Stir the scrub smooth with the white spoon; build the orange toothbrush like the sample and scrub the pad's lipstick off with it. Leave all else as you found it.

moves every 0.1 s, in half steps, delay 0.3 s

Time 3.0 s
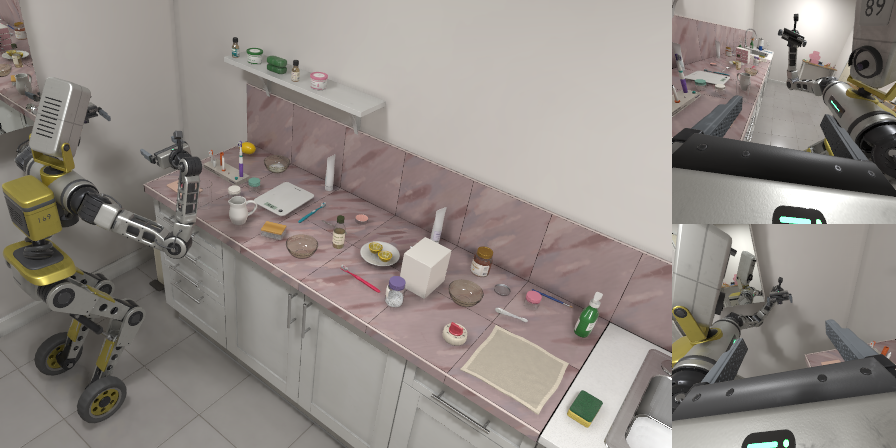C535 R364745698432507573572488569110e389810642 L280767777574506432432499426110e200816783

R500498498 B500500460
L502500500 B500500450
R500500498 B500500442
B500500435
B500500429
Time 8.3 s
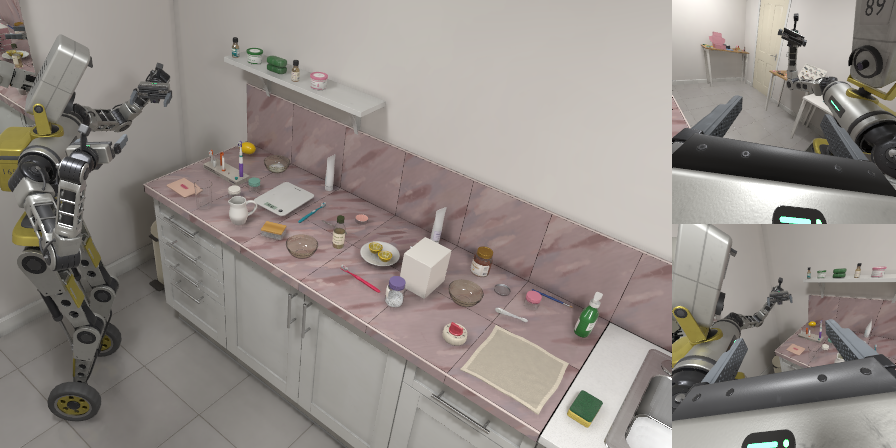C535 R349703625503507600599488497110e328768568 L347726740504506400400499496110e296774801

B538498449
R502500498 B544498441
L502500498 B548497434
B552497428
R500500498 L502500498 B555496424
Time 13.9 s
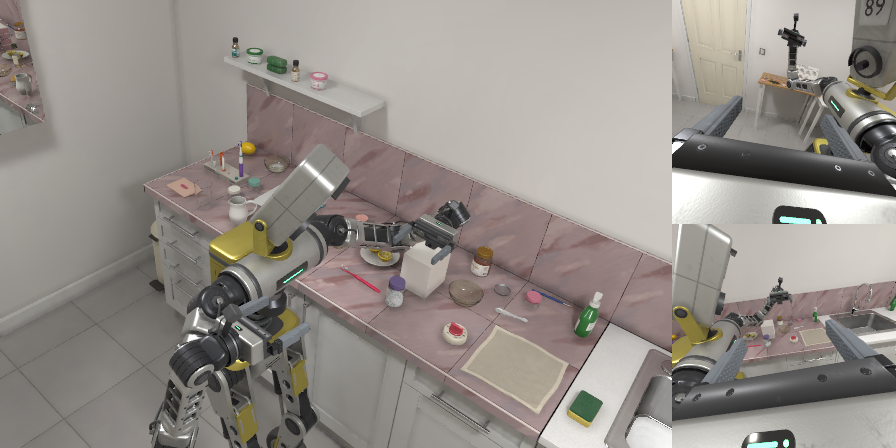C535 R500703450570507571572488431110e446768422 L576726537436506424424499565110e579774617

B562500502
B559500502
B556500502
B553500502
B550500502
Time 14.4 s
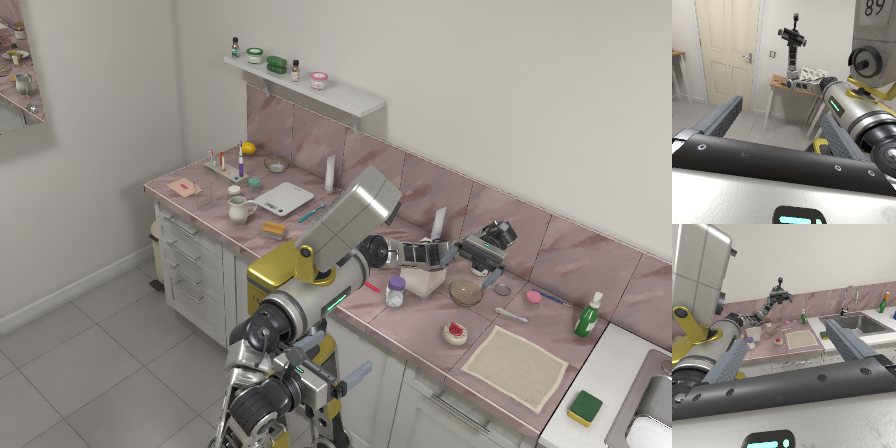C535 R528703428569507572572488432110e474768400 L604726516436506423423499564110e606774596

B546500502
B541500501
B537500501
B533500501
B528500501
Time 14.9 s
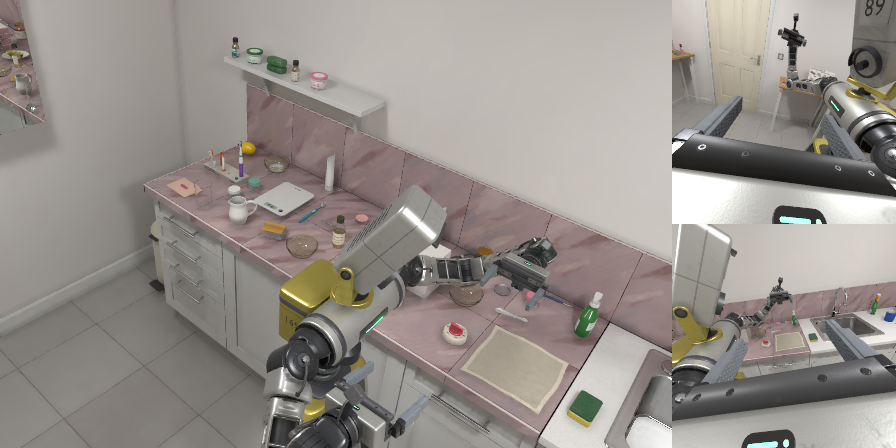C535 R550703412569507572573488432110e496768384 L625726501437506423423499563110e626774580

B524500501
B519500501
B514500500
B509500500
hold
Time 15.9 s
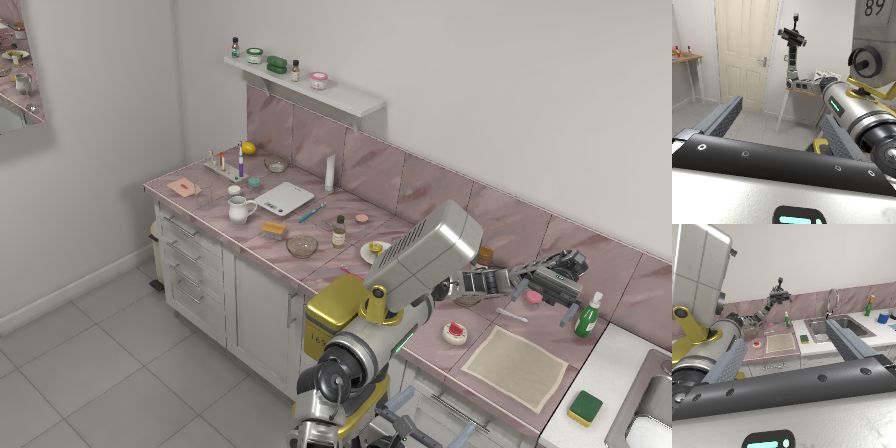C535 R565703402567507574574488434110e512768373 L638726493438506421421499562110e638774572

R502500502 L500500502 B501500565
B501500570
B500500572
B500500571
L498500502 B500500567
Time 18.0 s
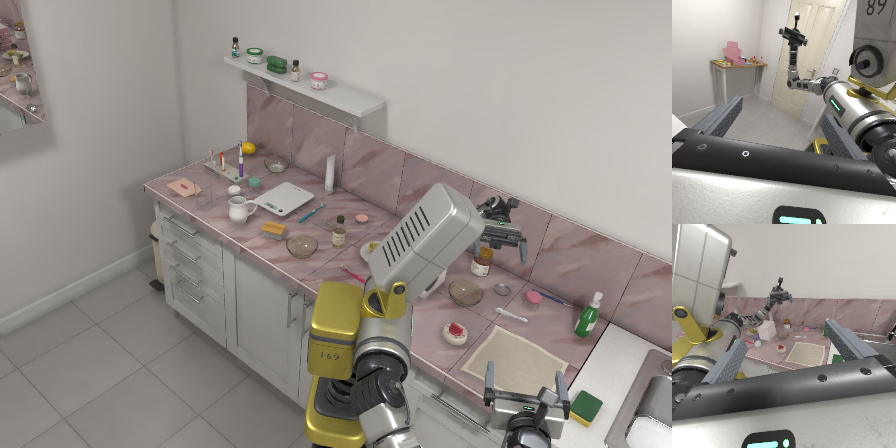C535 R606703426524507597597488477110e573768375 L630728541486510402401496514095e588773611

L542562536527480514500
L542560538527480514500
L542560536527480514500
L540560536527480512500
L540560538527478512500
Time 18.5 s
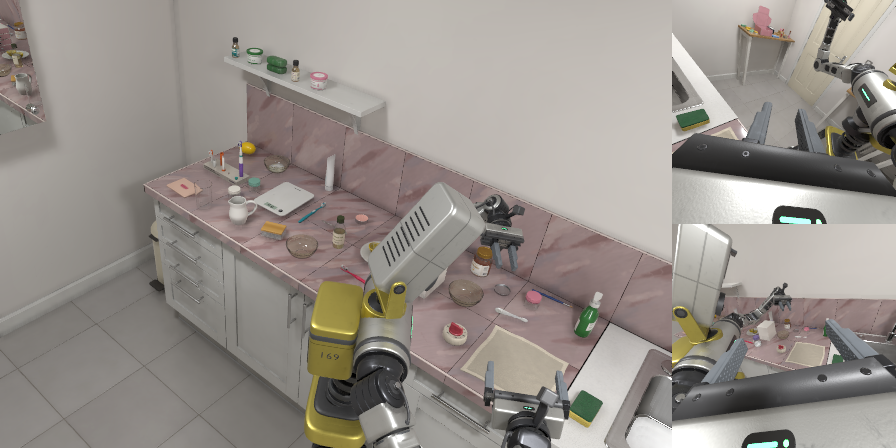C535 R606703426524507597597488477110e573768375 L641743550501531405402483494034e582768615

L540560540527478514500
L540558540527478514500
L540558540527480512500
L538558538527480512500
L538558540527478514500
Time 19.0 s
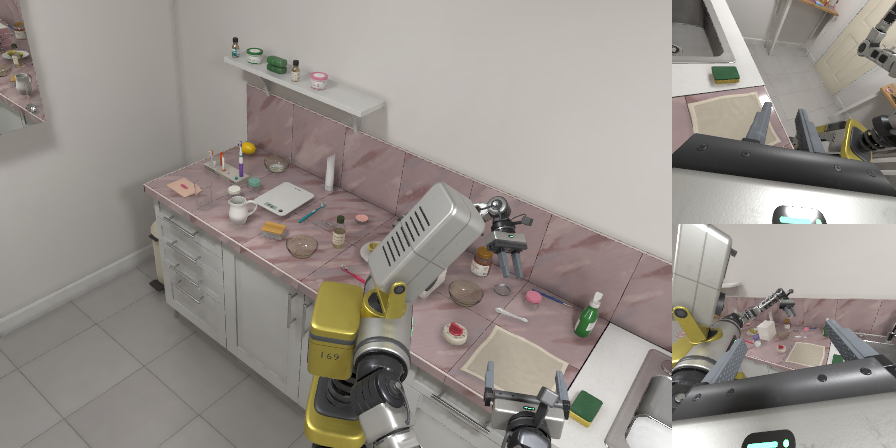C535 R606703426524507597597488477110e573768375 L652760561513555417408475470034e581760618

L538558540527478514500
L538558540527480512500
L538558540527480512500
L538558540527478514500
L536558540529478514500
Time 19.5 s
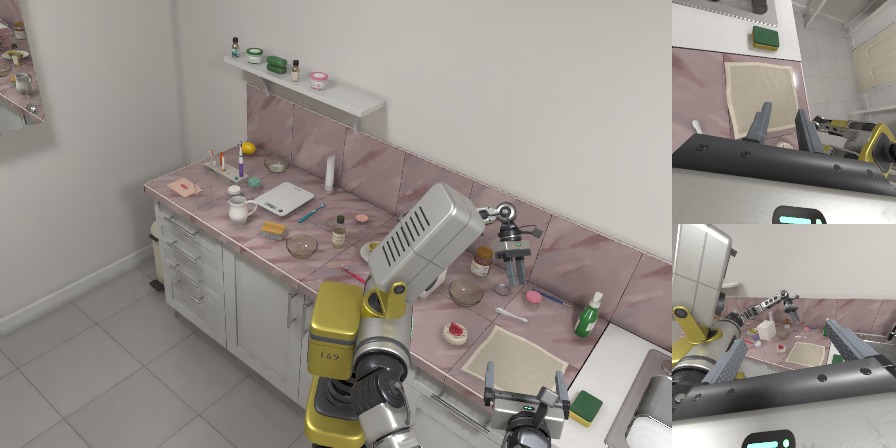C535 R606703426524507597597488477110e573768375 L662776571518575437420474446034e586760616

L536556542529480512500
L536556542527480512500
L536556542527478512500
L534556542527480514500
L534554542527480514500
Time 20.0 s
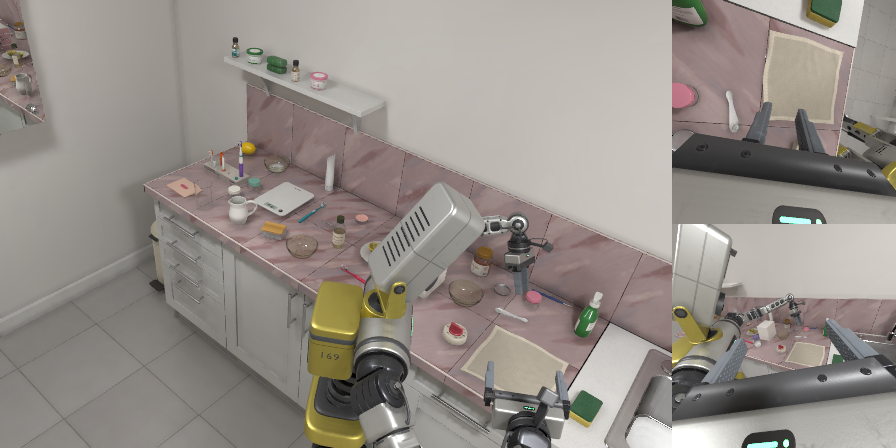C535 R606703426524507597597488477110e573768375 L672791583518591462435481426034e595763611

L534556540527480512500
L532560540527480510500
L530564536523482511500
L519566521514488507500
L506562506
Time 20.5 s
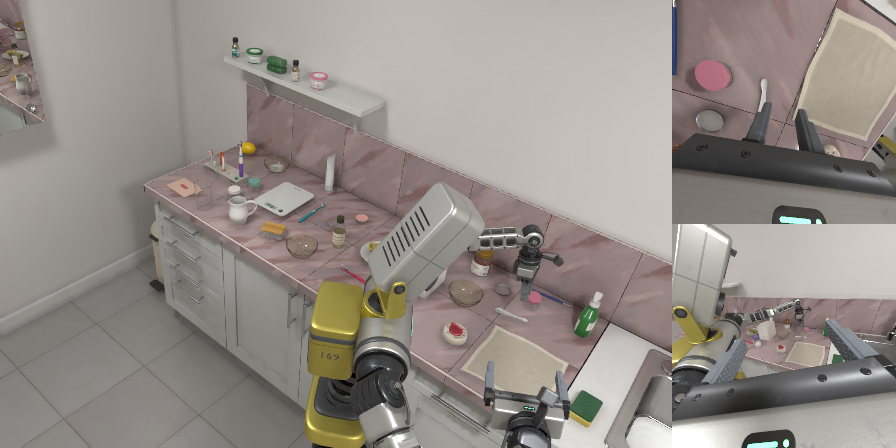C535 R606703426524507597596488477110e573768375 L682807594510599488452494412034e606766602

L500538502
hold
hold
L500500498
hold
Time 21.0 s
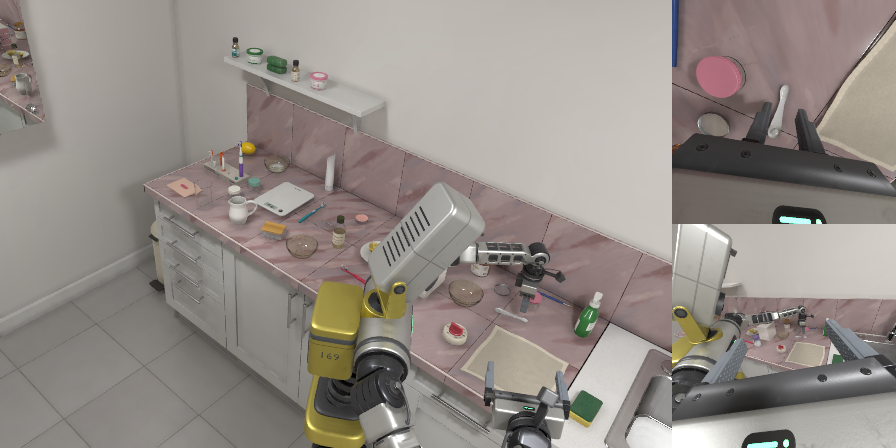C535 R606703426524507597597488477110e573768375 L685820598506600497459500409034e609768598

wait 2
L500524502500502500500
L500550502500506500500
L498558500
L498552500
L500536500
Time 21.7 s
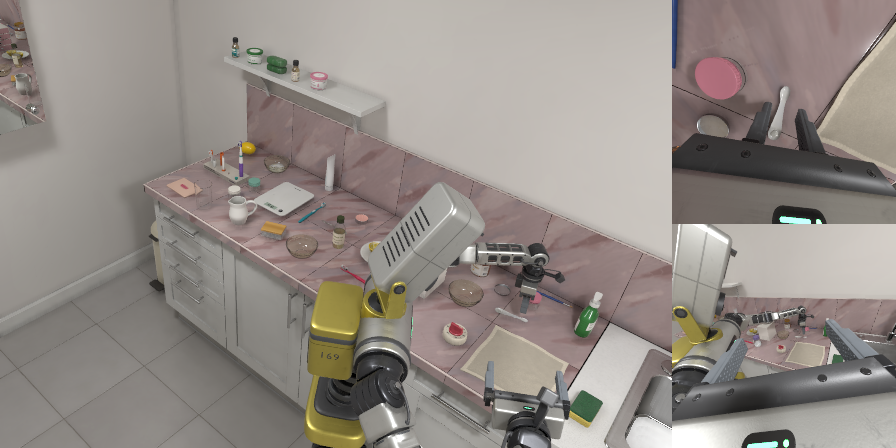C535 R606703426524507597597488477110e573768375 L685824598507600497458500409034e609770597

L500522500
L500510500
hold
L500504500
L500504500500502500466
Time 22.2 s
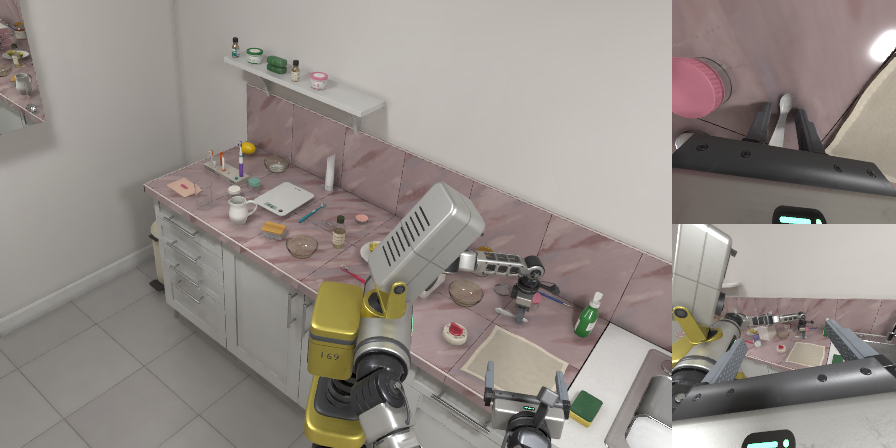C535 R606703426524507597597488477110e573768375 L685834598507600497456500410034e609773596

hold
hold
hold
hold
hold
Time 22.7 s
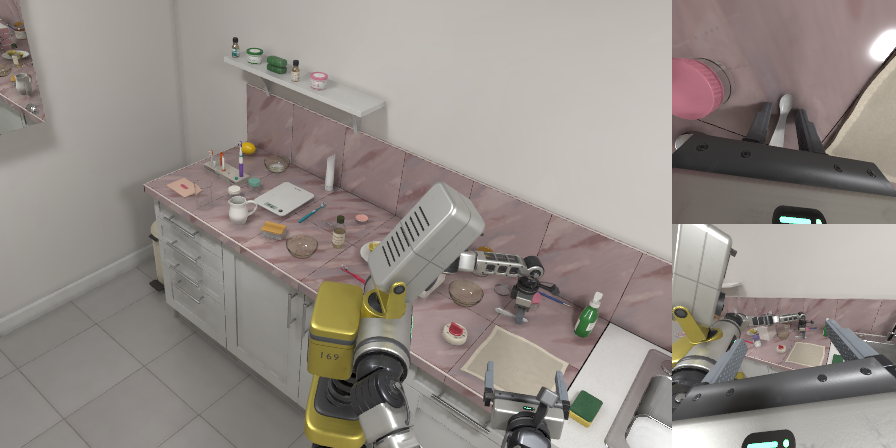C535 R606703426524507597597488477110e573768375 L685834598507600497456500410034e609773596

hold
hold
L500478502
L502452500500498500500
L510432495498496492500
L518428491497492484500
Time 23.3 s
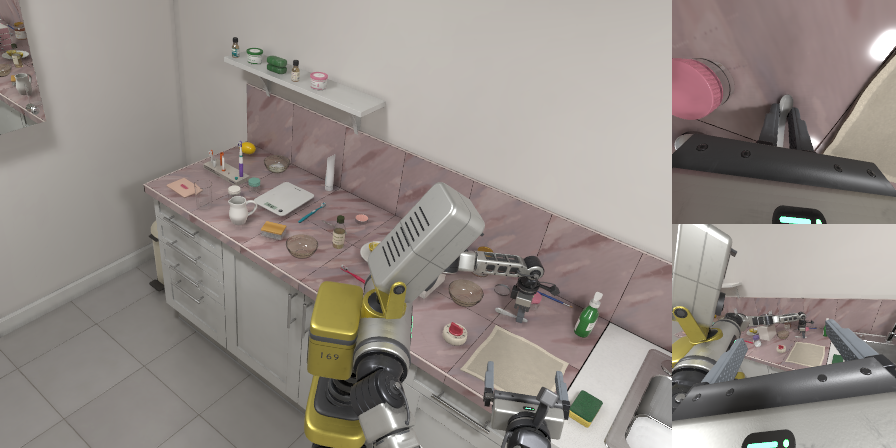C535 R606703426524507597597488477110e573768375 L685832598507600497455500411014e609772596

L527432488495490474500
L533440486492488468500
L535442484492486468500e479500517
L535442484492486468500e483502513
L535442484492488466500e483502513
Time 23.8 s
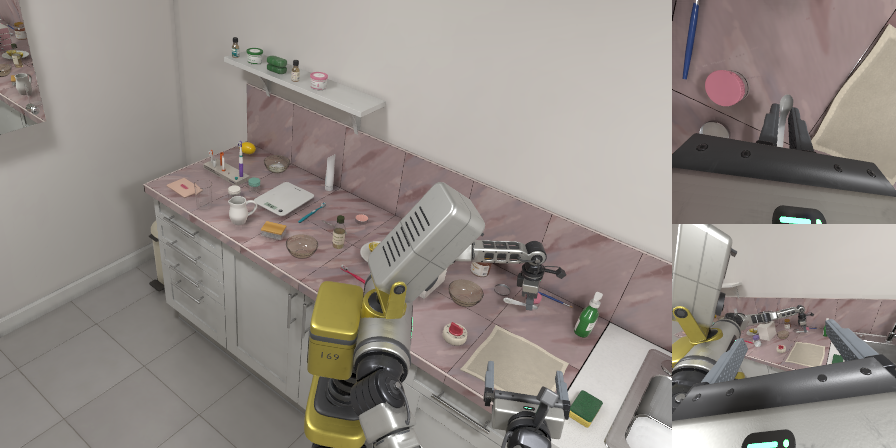C535 R606703426524507597597488477110e574768375 L690815595524597494463504407014e605768602

L535442486492486466500
L535442486492486466500
L535440486492488466500
L533440486494488466500
L533440486492486466500
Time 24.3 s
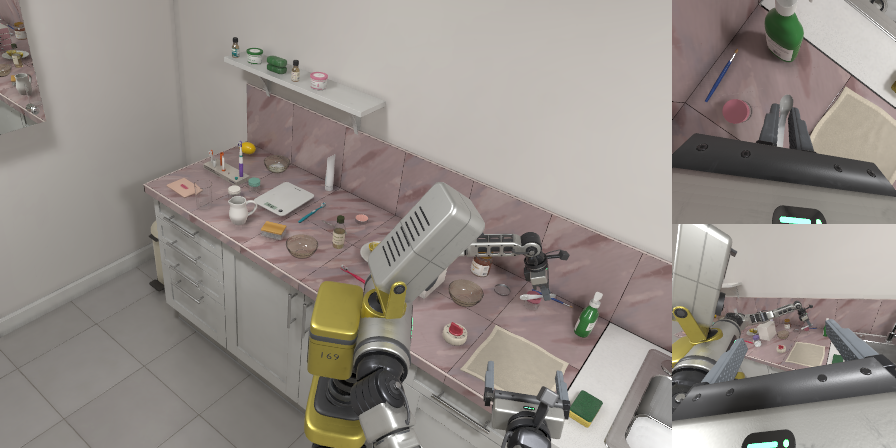C535 R606703426524507597597488477110e573768375 L700798591553584493477506403014e601768605

L533440486492486466500
L533440486492486466500
L531440486492486466500
L531438488494488468500
L527446488494490472500
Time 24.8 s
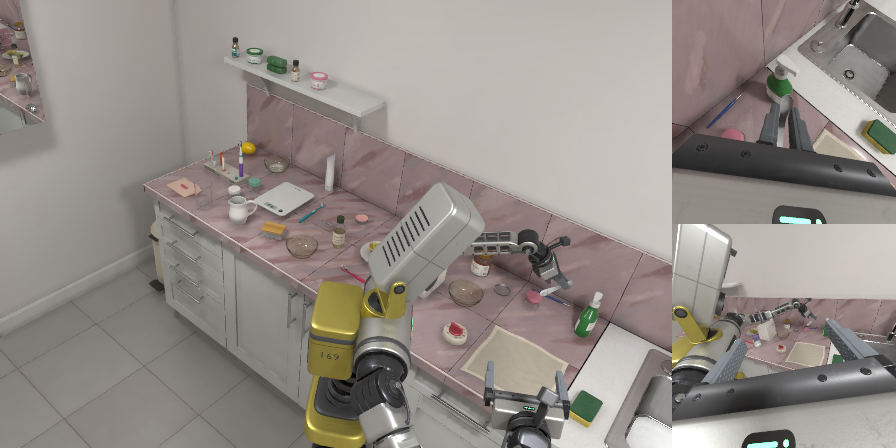C535 R606703426524507597597488477110e573768375 L709782587577563496491504400014e599769606

L522456491495490476500
L512476495497494486500
hold
hold
hold
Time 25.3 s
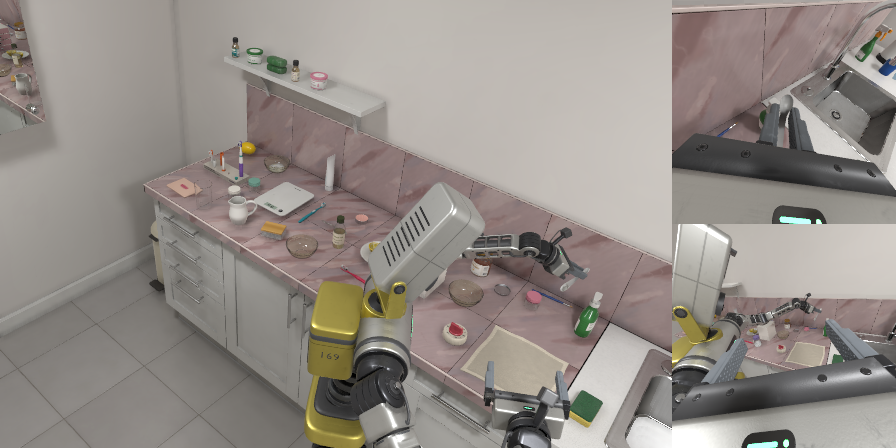C535 R606703426524507597597488477110e573768375 L715770585590544501501500400014e601771604

L500500500
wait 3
B498500497
B491500490
B481500479
L496496498 B470501467
R494498498 L496496496 B461502457
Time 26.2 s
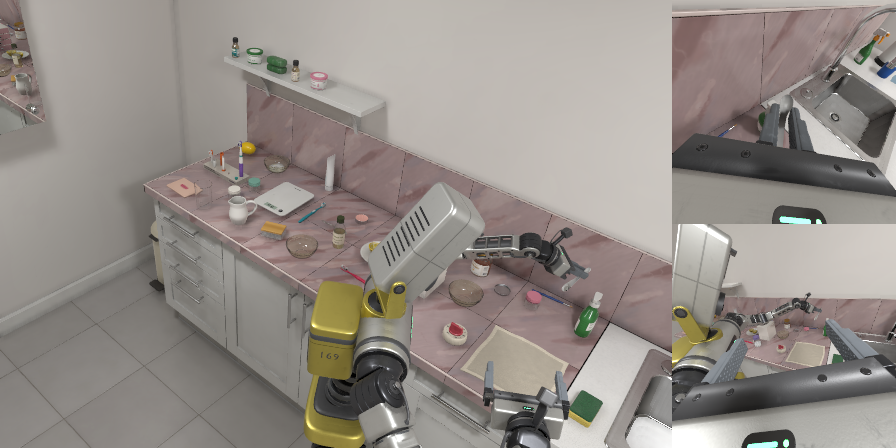C535 R605703425525507596596488476110e571768375 L715770583590544500499500400014e601771603

B453502448
R496500500 L500500498 B446503440
B440503434
B436504429
B433505425
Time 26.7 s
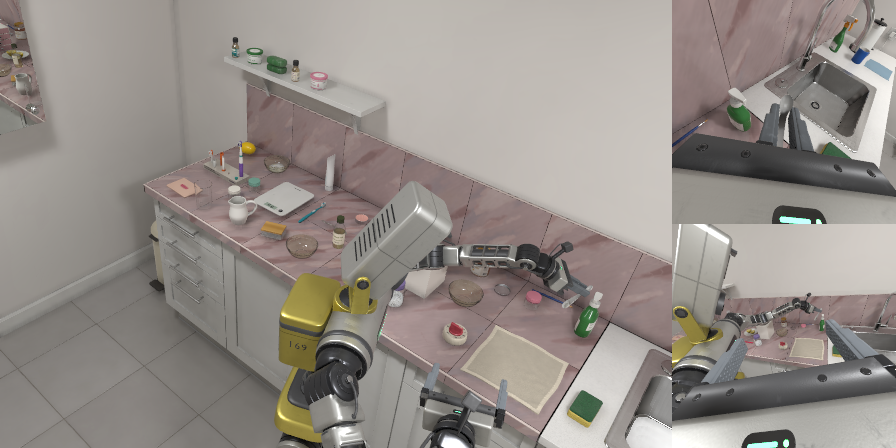C535 R570703420541507591591488460110e528768376 L706770556588544484482500402014e597772596

L500500500 B432505424
B432505425
R500500500 B434505427
B437504430
B442503435
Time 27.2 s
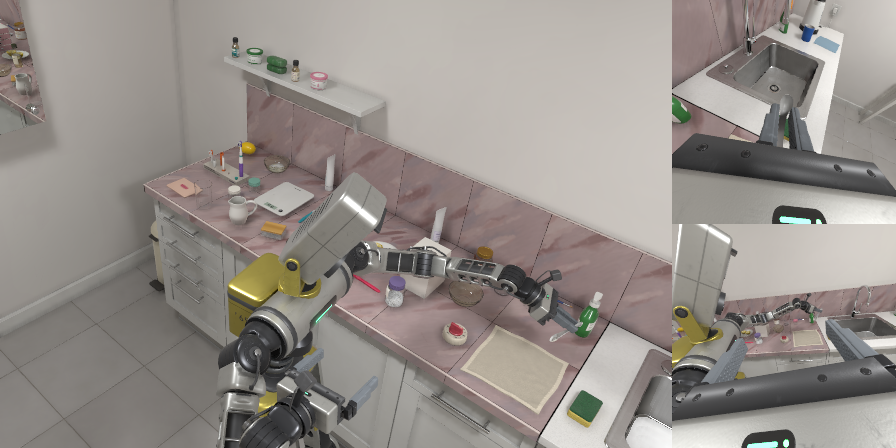C535 R513703424565507576576488436110e461768394 L681769517581544461456500410014e588772586

B449503442
R504500500 L502502502 B456503451
B465502460
L502502502 B474501471
L502500500 B484500482
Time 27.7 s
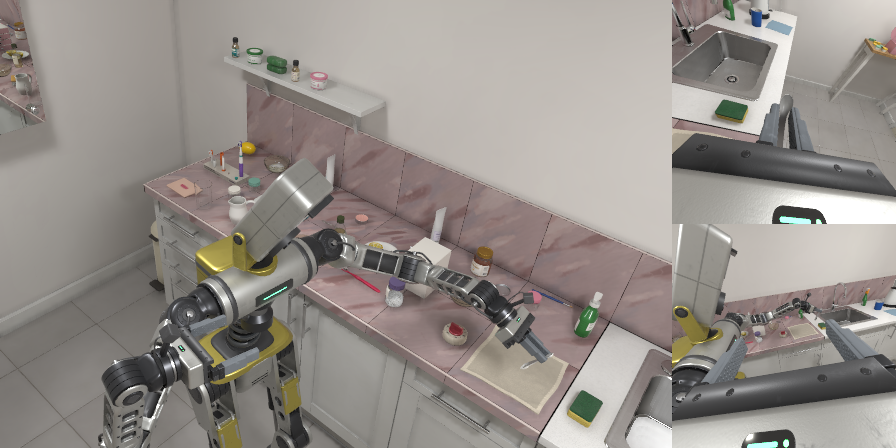C535 R468703440581507559559488420110e410768423 L653769492570544443436500423014e579772580

B493499493
R506500498 L504502502
hold
hold
R498500502 L498500500
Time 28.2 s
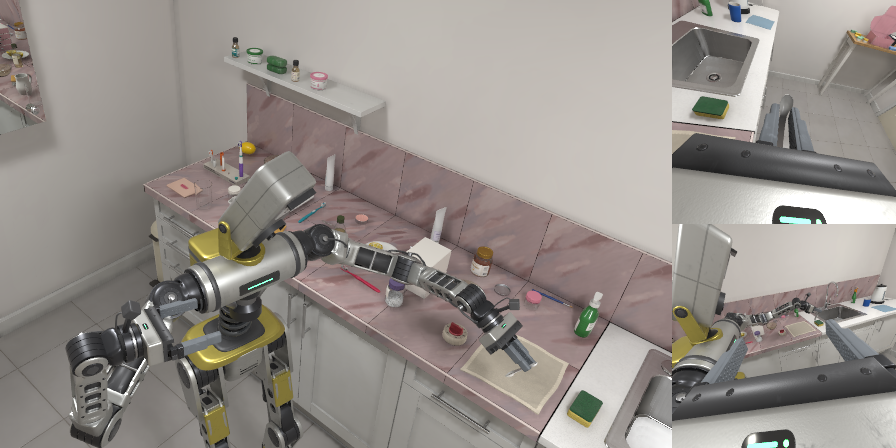C535 R457703446584507554554488417110e398768432 L645769487566544439432500427014e576771579

hold
hold
hold
L500500500 B498500500
B493500501
B485500503
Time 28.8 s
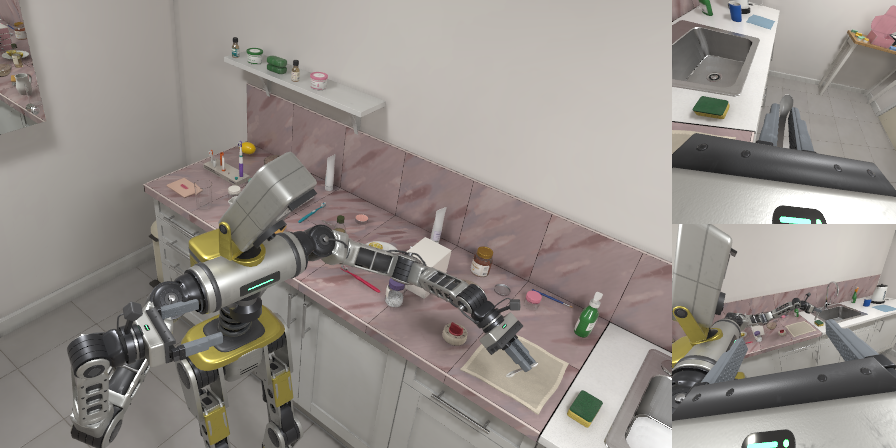C535 R457703446584507554554488417110e398768432 L646770487566544439432500427014e576771579

B477500505
B469500506
B462500507
B456499509
B450499510
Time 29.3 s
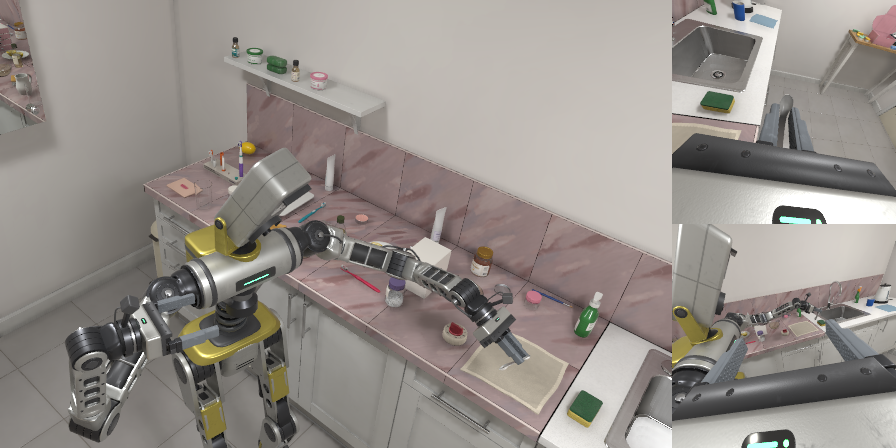C535 R453703453583507555555488418110e394768438 L641770497567544440433500426014e570771588

B444499511
B439500512
B436500513
B433499513
B430499514
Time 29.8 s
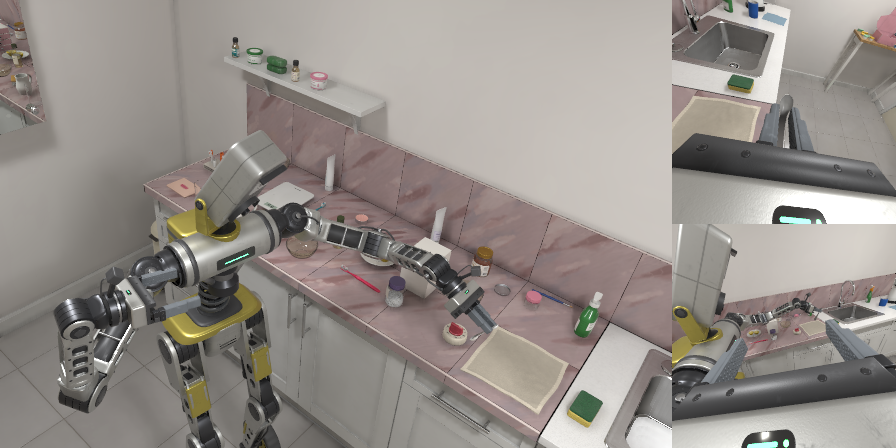C535 R438703475581507558559488420110e380768458 L624770526569544442436500423014e550771614

B429499514
B429499514
B429499514
B430499514
B433499513
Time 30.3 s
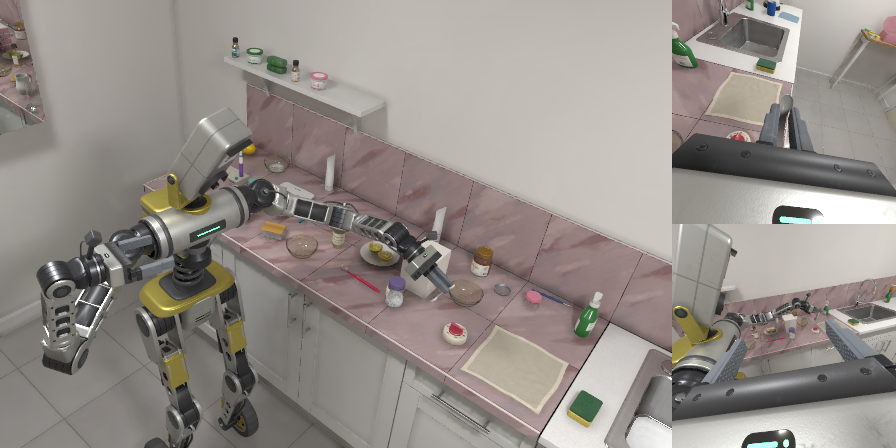C535 R417703503578507562563488423110e360768483 L601769564572544446440500420014e522771648

B436499513
B440499512
B445500511
B450500510
B456500509
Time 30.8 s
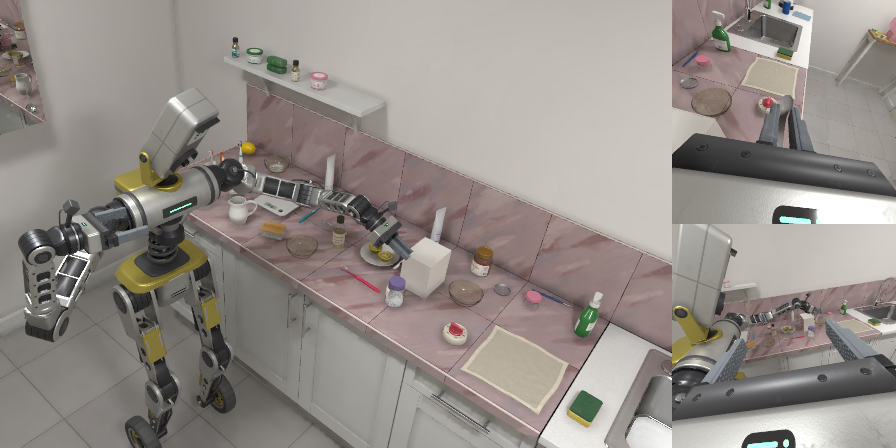C535 R396703529575507566566488426110e340768506 L576769598574544449444500417014e493771679

B462499507
B470500506
B477500505
B485500503
B493500501
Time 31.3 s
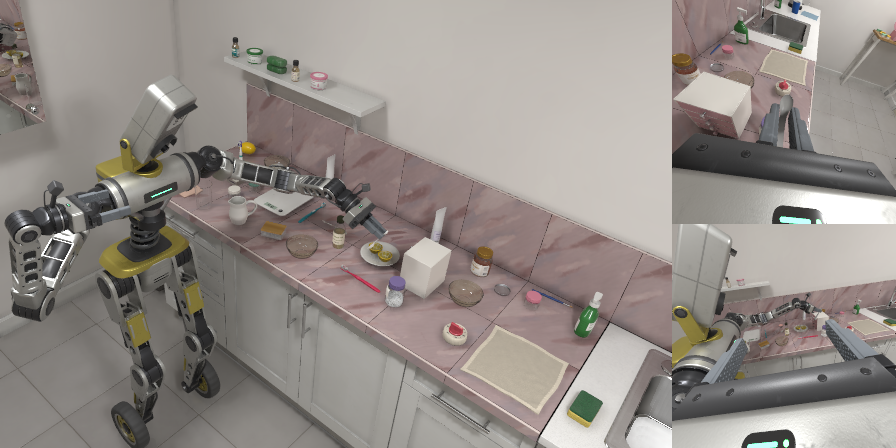C535 R382703545573507568569488428110e327768520 L560769620576544452446500416014e475771697

hold
B499500500
hold
B497500501
B495500501
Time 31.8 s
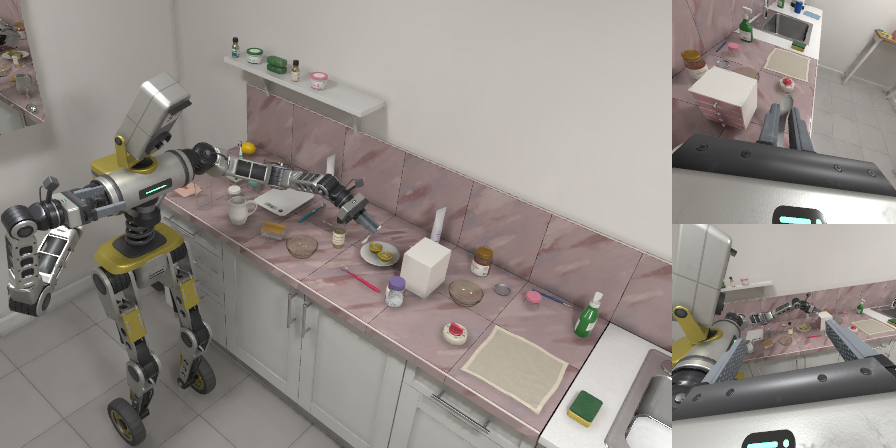C535 R380703547572507569569488429110e325768522 L557770623576544452447500415014e471771701

B494500501
B494500501
B494500501
B493500501
B492500502
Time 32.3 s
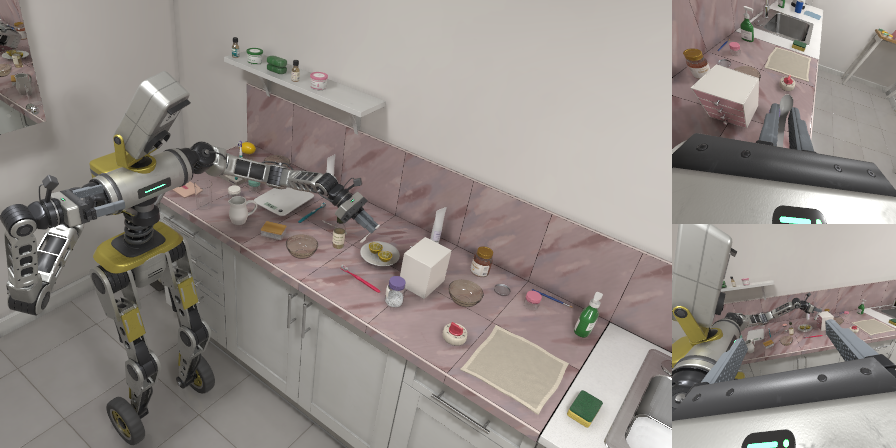C535 R378703549572507569569488429110e323768524 L555769626576544453447500415014e469771702

B491500502
B491500502
B491500502
B490500502
B490500502
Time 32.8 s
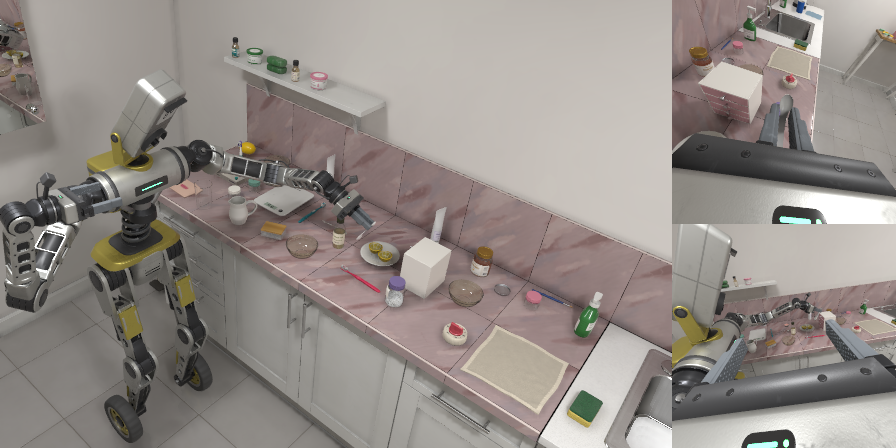C535 R376703552572507569570488429110e321768526 L552769630577544453448500415014e465771706

B490500502
B489500502
B489500502
B489500502
B489500502
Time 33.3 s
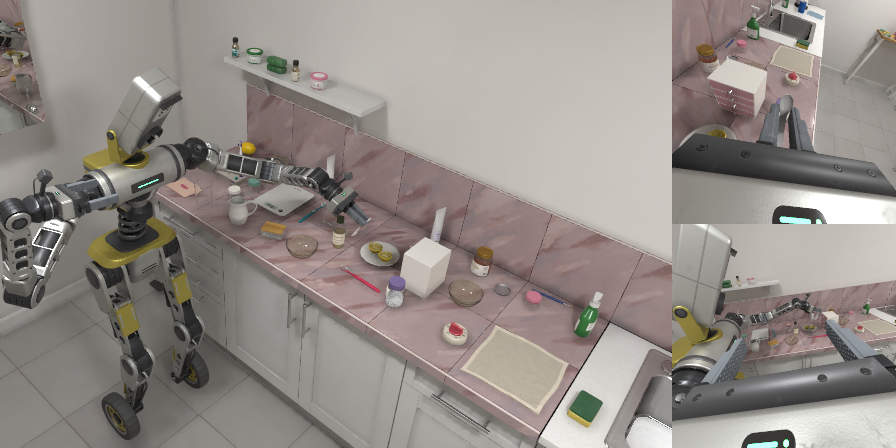C535 R372703556571507570570488430110e318768530 L548770635577544454448500414014e461771710

B490500502
B490500502
B490500502
B490500502
B491500502
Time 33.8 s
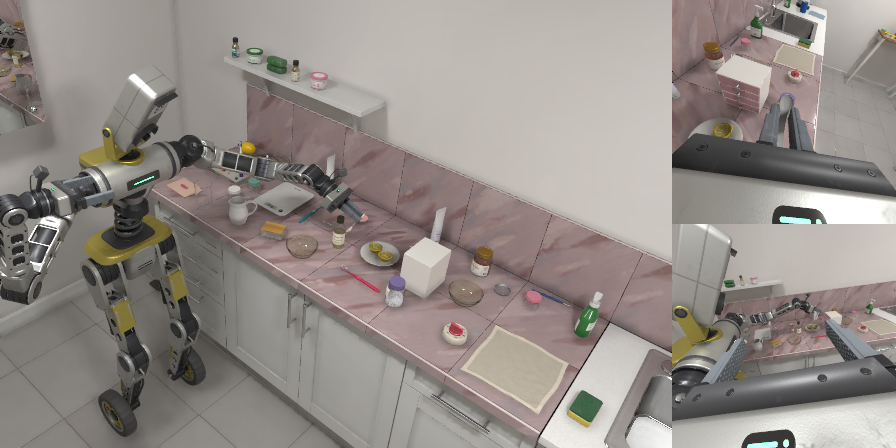C535 R368703560571507570571488430110e314768533 L544769640577544454449500414014e456771715

B491500502
B492500502
B493500501
B494500501
B494500501
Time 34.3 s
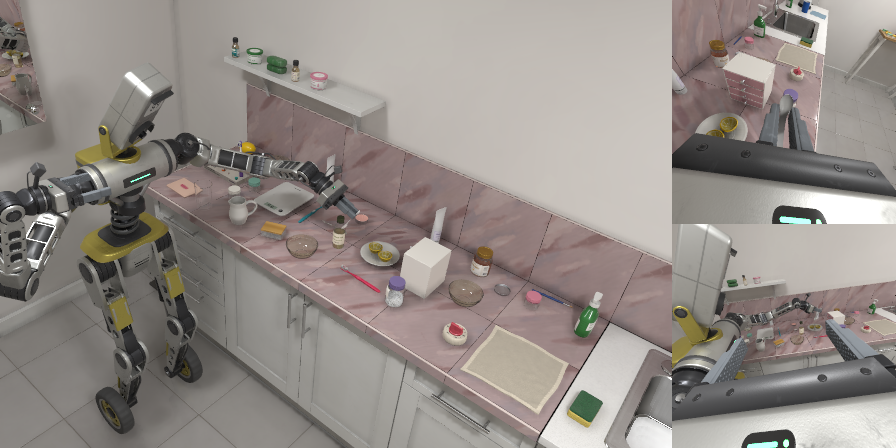C535 R365703563570507571571488431110e311768536 L540769645578544455450500414014e452771719

B495500501
B496500501
B497500501
B497500500
hold
